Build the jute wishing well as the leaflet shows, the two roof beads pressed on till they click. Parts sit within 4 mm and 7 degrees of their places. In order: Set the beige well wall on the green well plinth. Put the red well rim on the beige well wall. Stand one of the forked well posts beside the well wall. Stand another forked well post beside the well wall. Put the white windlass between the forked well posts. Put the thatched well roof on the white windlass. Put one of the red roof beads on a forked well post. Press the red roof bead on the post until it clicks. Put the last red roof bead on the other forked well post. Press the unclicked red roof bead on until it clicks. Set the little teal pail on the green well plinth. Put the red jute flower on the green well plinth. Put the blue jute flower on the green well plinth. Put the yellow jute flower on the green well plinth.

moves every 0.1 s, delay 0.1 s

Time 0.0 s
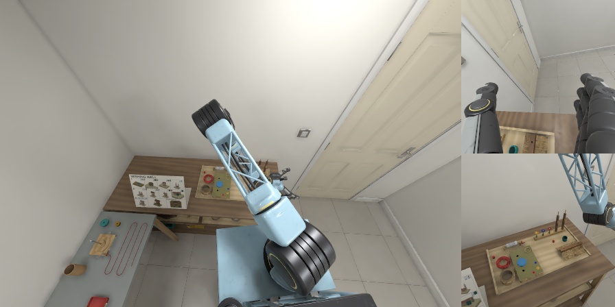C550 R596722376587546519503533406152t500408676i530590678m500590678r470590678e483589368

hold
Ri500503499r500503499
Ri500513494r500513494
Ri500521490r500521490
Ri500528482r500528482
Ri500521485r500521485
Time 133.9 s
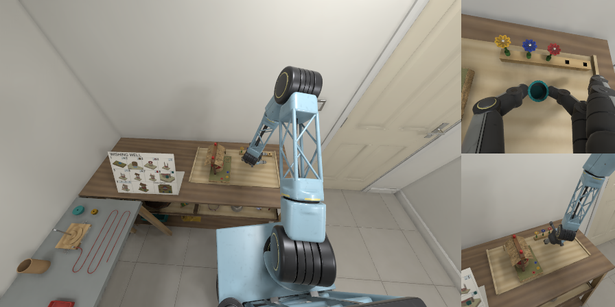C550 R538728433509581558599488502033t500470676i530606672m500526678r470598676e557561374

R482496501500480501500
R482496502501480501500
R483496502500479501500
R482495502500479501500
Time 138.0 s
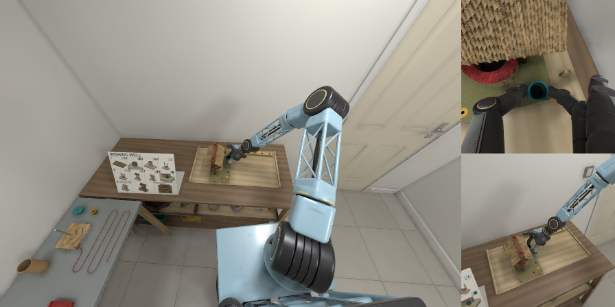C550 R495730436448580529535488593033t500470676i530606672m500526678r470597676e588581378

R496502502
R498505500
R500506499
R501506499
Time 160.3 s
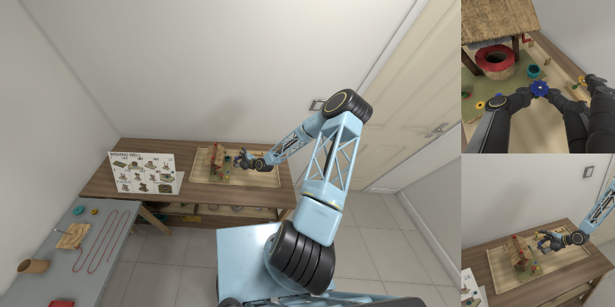C550 R507722420442559556561487578000t500487675i530596676m500509678r470595676e603581371

R467505468500486500500i500498500
R476505476500490501500
R485505485499494501500
R493504492
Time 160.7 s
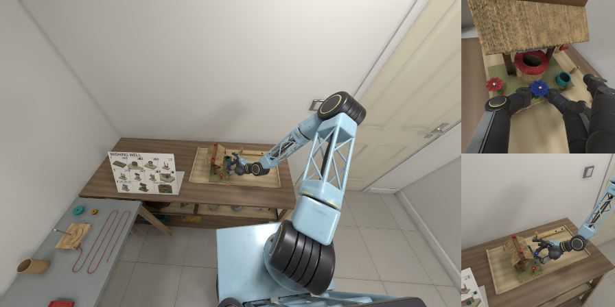C550 R497724410434559547549487586000t500487675i530594676m500509678r470595676e601585373

R496502496
R498501498500499500500
hold
R500500500
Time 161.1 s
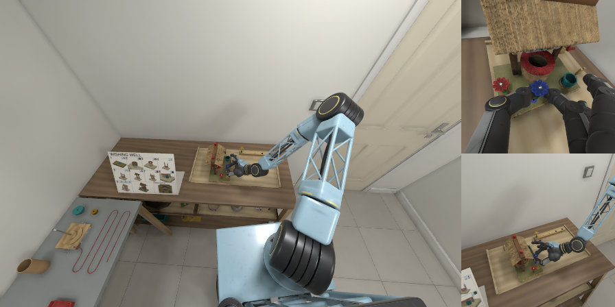C550 R495725409433559545548487587000t500487675i530594676m500509678r470595676e601585374

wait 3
R500501499
R500503498
R500505497
R500505498
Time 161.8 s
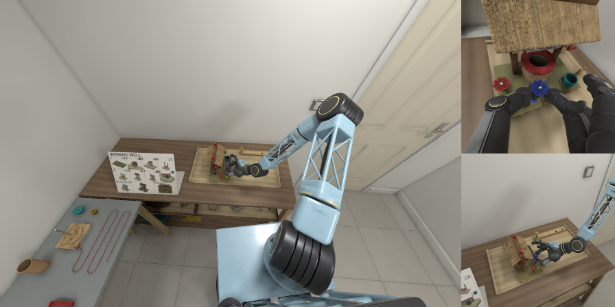C550 R495726408433559545548487587000t500487675i530594676m500509678r470595676e601586374

R499506499
R500506499
R500506500
R500505500
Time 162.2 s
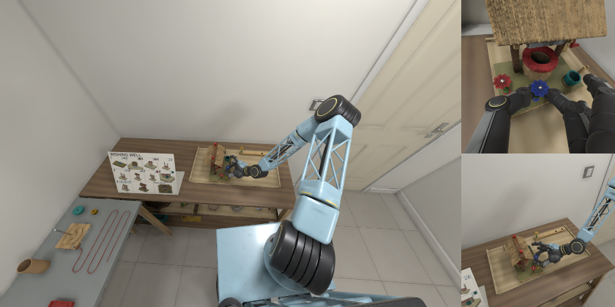C550 R495728407433559545548487587000t500487675i530594676m500509677r470595676e601589375

R500506500
R500506500
R501506500
R500506500
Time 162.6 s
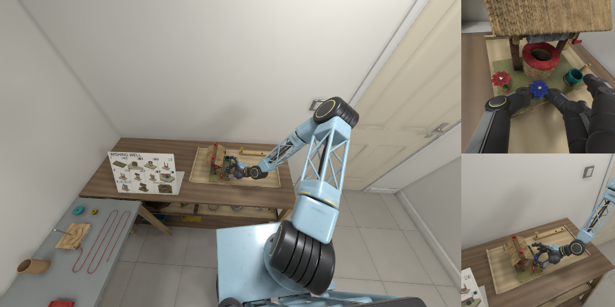C550 R495731408433559545548487587000t500487675i530594676m500509677r470595676e601591376

R500504500
hold
R501501499499500500500
hold
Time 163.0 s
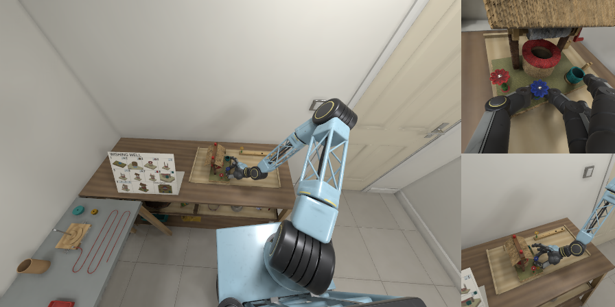C550 R495732408433559545548487587000t500488675i530594676m500509677r470595676e601592376

R500501500
Rt500508497m500489495
Rt500503499m500495498
R500502500t500499500m500500501
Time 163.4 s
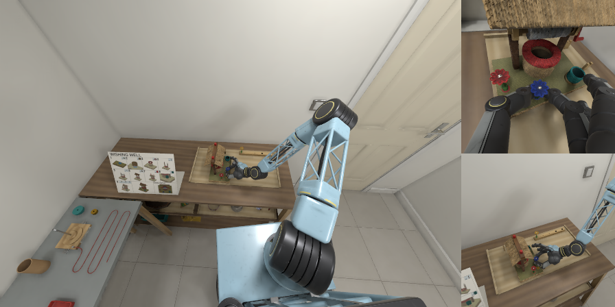C550 R495732408433559545548487587000t500488675i530594676m500510678r470595676e601592376

Rm500501500
R501500499t500499500
Rt500498500m500500499
Rt500497500i500504498m500502499r500504498
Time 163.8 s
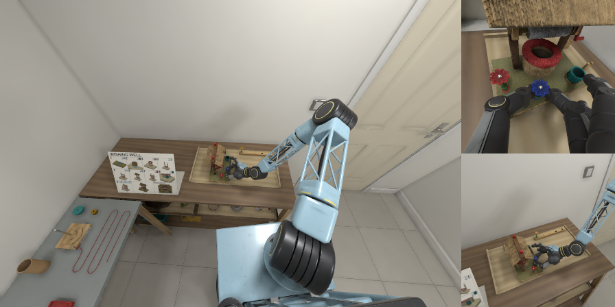C550 R495732408433559545548488587002t500487675i530594676m500512678r470595676e601592376

Rt500492500i500510495m500507499r500510495
Rt500489501i500516492m500512500r500516491
R500500500i500521488r500517490
Rm500506501r500515490
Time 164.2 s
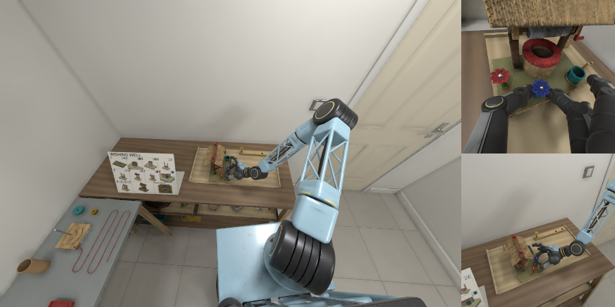C550 R495732408433559545548488587017t500479676i530606670m500519677r470606670e601592376

Ri500513490r500512492
Rt500499500i500509493r500510493
Rr500507494
Ri500504497r500504496
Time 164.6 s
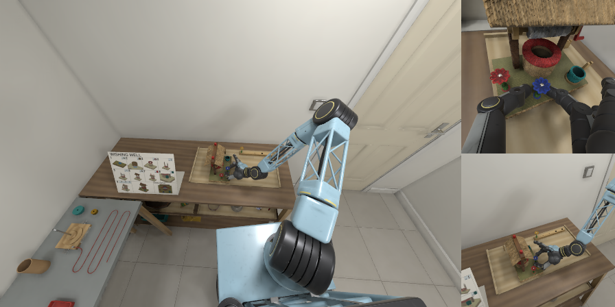C550 R495732408433559545548488587025t500475676i530623659m500523678r470622659e601592376

hold
Rr500505496
Rr500505496
hold
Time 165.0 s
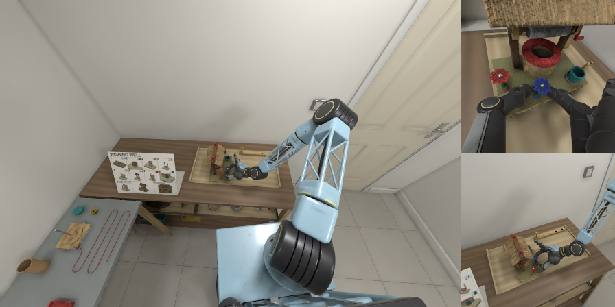C550 R495732408433559545548488587025t500475676i530625657m500523678r470621660e601592376

Rr500503497
hold
hold
hold
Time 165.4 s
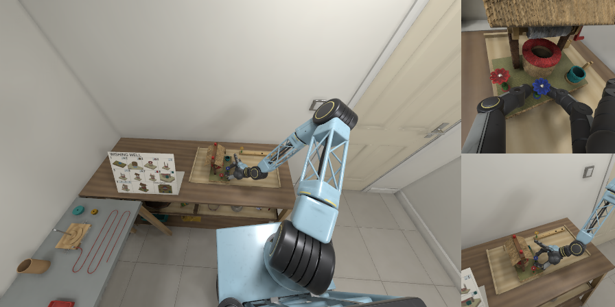C550 R495732408433559545548488587025t500475676i530625657m500523678r470624657e601592376

hold
hold
hold
hold
